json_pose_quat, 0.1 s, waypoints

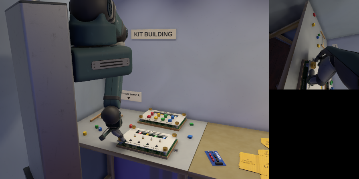R 290 227 36, 50 -8 -86, 16 99 0, 18, tips 17 24 106, 17 70 108, 7 43 74. Base. Camera -223 -601 550, 56 79 -26, 81 -58 -1
{"arm": {"position": [0.290, 0.227, 0.036], "rotation": [0.261, 0.078, 0.962, -0.020], "gripper": 0.018, "thumb": [0.017, 0.024, 0.106], "index": [0.017, 0.070, 0.108], "middle": [0.007, 0.043, 0.074]}, "base": [0.000, 0.000, 0.000]}

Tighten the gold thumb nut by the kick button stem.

{"arm": {"position": [0.290, 0.228, 0.036], "rotation": [0.258, 0.079, 0.963, -0.018], "gripper": 0.013, "thumb": [0.018, 0.028, 0.106], "index": [0.018, 0.065, 0.108], "middle": [0.007, 0.044, 0.073]}, "base": [0.000, 0.000, 0.001]}
